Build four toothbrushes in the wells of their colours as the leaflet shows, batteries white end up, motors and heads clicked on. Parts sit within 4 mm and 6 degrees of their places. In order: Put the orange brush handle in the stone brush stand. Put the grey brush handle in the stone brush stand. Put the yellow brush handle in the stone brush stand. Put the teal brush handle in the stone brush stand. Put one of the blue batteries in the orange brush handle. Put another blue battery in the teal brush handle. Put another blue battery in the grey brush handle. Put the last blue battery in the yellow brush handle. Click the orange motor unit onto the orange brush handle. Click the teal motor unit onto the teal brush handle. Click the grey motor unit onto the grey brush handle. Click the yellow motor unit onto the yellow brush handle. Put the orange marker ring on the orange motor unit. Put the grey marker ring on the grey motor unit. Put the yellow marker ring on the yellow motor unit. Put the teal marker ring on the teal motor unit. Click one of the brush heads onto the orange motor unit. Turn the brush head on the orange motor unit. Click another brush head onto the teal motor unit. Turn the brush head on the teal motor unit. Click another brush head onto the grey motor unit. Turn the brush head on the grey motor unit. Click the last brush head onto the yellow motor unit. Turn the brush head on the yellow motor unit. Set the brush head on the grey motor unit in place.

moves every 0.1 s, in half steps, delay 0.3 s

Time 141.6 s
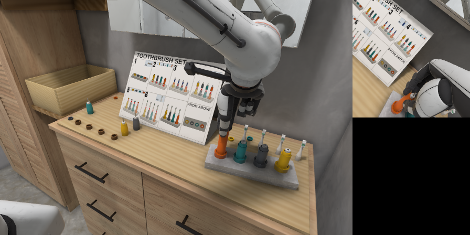C529 R539578378497600505532496595011t522549676i535578678m509585677r485561580l469559573e447473310

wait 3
Rt503526491i496487495m499488495
Rt501512497i498494498m499495498
Rt500499500i501500500m500501500l500500501
Rt500499500i500501500l500500501
Rt500499500i500502500m501502500l501500500
Rt500499500i499502500m500502500l501500500
Rt500497500i500504500m500504500
Rt500490500i500516500m500510500r501497504l501498505
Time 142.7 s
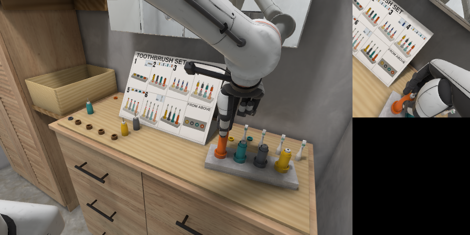C529 R539578378497600505532496595015t521547677i535580679m509586678r485561580l468559573e447473310

Rt500484500i499519499m500514500r500498504l500499505
Rt500488500i499515499m500510500r500497509l502496505
Rt500495500i499506500m500504500r500499505l501498506
Rl501499505
Rr500500503l500501504
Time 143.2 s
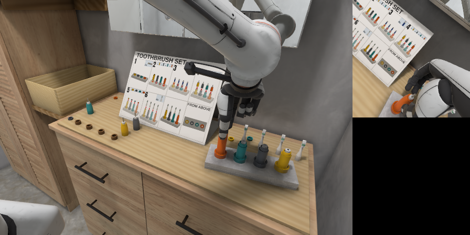C529 R539578378497600505532496595042t521534677i534597678m509599678r486559584l468558577e447473310

R498486499l501500503
R498468499r500500503
R498442500r500500503
R498420500
R480414509r500499502
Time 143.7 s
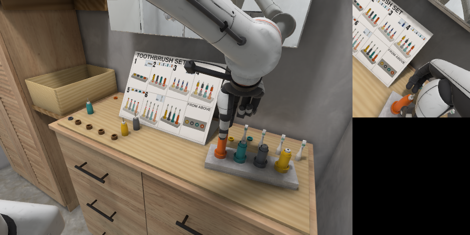C529 R539576378497600505532496595047t521532677i534600678m509601678r486558591l470556584e446473310

R454424524
R427450539498502500500
R409476549
R402498553
R402506553500500500500
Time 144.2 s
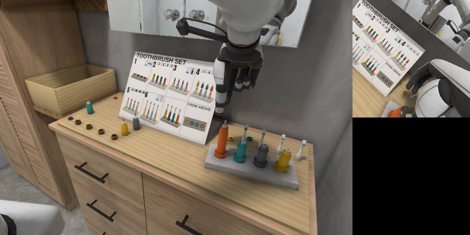C529 R533557382498600505533496594047t521532677i534600678m509601678r486557594l470555585e438469308

R402510551
R402510551500502500500
R404510553
R404510553500502500500
R403512551
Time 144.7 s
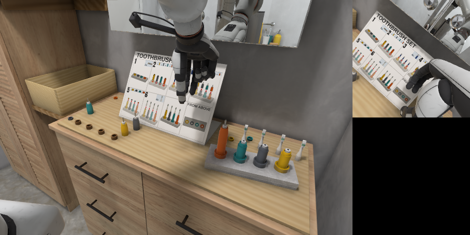C529 R507558396498600504534497594047t521532677i534600678m509601678r486557594l470555585e422465305

R403512551500500500500
R404510553500500500500
R404510553500502500500
R403510551500502500500
R403510551500502500500
